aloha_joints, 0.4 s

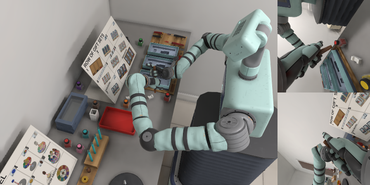R joints 29 54 -54 122 63 37 85, 415 -71 241, -1 78 63, 98 13 -14, 0, tips 54 81 67, 19 37 47, 4 37 45. L joints 71 25 -58 85 131 -78 -87, 429 -107 124, 21 -57 -79, 92 39 -3, 0, tips 46 -84 66, 19 -38 47, 5 -37 44. Torso joints 239. Base. Camera 277 723 1142, 16 -59 -79, -97 -26 0
[1.244, 0.433, -1.016, 1.477, 2.284, -1.353, -1.524, 0.00, 0.046, -0.084, 0.066, 0.019, -0.038, 0.047, 0.005, -0.037, 0.044, 0.510, 0.950, -0.944, 2.125, 1.094, 0.653, 1.487, 0.00, 0.054, 0.081, 0.067, 0.019, 0.037, 0.047, 0.004, 0.037, 0.045, 0.239, 0.000, 0.000, 0.000]

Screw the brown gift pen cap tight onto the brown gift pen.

[1.308, 0.570, -1.154, 1.845, 1.529, -1.046, -0.847, 0.00, 0.046, -0.084, 0.065, 0.019, -0.040, 0.047, 0.005, -0.040, 0.043, 0.427, 0.888, -0.851, 2.190, 1.405, 0.563, 1.171, 0.00, 0.054, 0.080, 0.067, 0.019, 0.039, 0.047, 0.004, 0.039, 0.043, 0.238, 0.000, 0.000, 0.000]
